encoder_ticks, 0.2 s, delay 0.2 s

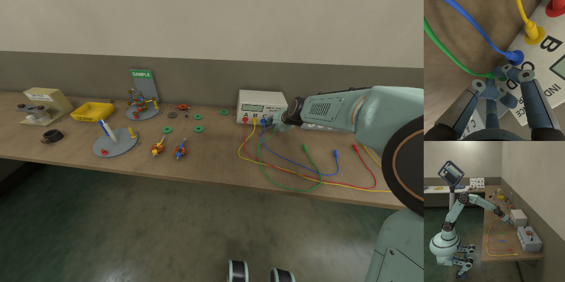R joints 0 15 92 8 18 -11, 680 8 855, 67 4 -74, 74 5 67, 18, tips 0 28 101, 12 -1 141, -10 -3 140. Torso joints 34. Base. Camera 100 223 1279, 70 11 -70, 15 -99 0
2051,2214,3093,2139,2252,1928,18,0,28,101,12,-1,141,-10,-3,140,34,0,0,2048

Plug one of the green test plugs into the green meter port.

2050,2231,3066,2133,2262,1935,4,0,28,101,-6,-2,131,9,-6,128,34,0,0,2048
